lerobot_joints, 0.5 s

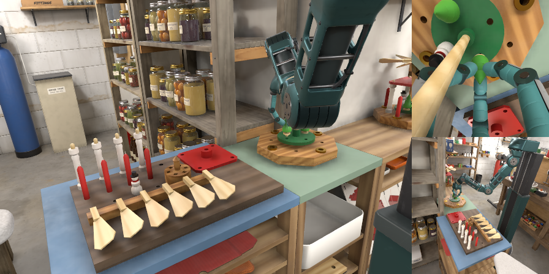R joints 20 22 95 -22 -80 -153, 513 -203 913, 1 -5 -100, -63 77 -4, 9, tips 0 -14 151, 11 6 152, -11 6 152. Torso joints 722. Base. Camera -216 317 1213, 88 -30 -36, -35 -94 -6
{"j1.pos": 19.6, "j2.pos": 22.0, "j3.pos": 95.1, "j4.pos": -21.6, "j5.pos": -80.1, "j6.pos": -152.8, "grip.pos": 6, "thumb_x.pos": 0.0, "thumb_y.pos": -13.5, "thumb_z.pos": 151.4, "index_x.pos": 10.9, "index_y.pos": 6.3, "index_z.pos": 151.6, "middle_x.pos": -10.9, "middle_y.pos": 6.3, "middle_z.pos": 151.6, "t1.pos": 721.6, "forward.pos": 0.0, "left.pos": 0.0, "turn_left.pos": 0.0}

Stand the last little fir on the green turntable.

{"j1.pos": 19.5, "j2.pos": 21.0, "j3.pos": 92.9, "j4.pos": -22.0, "j5.pos": -77.1, "j6.pos": -151.5, "grip.pos": 0, "thumb_x.pos": 0.0, "thumb_y.pos": 1.5, "thumb_z.pos": 142.4, "index_x.pos": -9.0, "index_y.pos": -5.1, "index_z.pos": 138.6, "middle_x.pos": 8.9, "middle_y.pos": -5.0, "middle_z.pos": 138.5, "t1.pos": 721.6, "forward.pos": 0.0, "left.pos": 0.0, "turn_left.pos": 0.0}
